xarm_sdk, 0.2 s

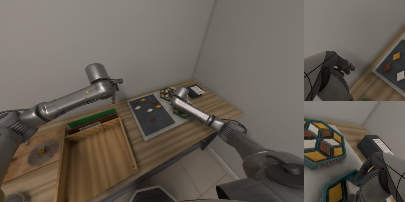R 691 -357 42, 0 0 -100, 70 -71 0, 11, tips 16 31 123, 18 70 124, 7 47 74, -11 45 65. L 661 126 239, 0 0 -100, -100 0 0, 104, tips 9 10 133, 25 -112 135, 6 -113 135, -11 -113 131. Camera 137 -15 658, 71 -13 -69, -17 -98 0
right.set_servo_cartesian([690.9, -356.7, 41.7, 179.9, 0.2, 44.6])
right.set_gripper_position(94)
right.move_thumb(16.4, 30.5, 122.5)
right.move_index(18.3, 69.5, 124.2)
right.move_middle(7.1, 46.9, 73.5)
right.move_ring(-10.6, 44.6, 65.2)
left.set_servo_cartesian([660.9, 125.7, 239.1, 179.9, 0.1, -90.0])
left.set_gripper_position(850)
left.move_thumb(8.8, 9.9, 133.1)
left.move_index(24.9, -112.5, 134.8)
left.move_middle(6.5, -112.6, 135.3)
left.move_ring(-11.4, -113.3, 131.3)

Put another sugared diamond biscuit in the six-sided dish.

right.set_servo_cartesian([690.7, -356.7, 33.6, 180.2, -0.2, 44.2])
right.set_gripper_position(87)
right.move_middle(7.1, 46.9, 72.6)
right.move_ring(-10.6, 44.6, 64.3)
left.set_servo_cartesian([660.9, 125.5, 239.1, 180.0, 0.1, -90.0])
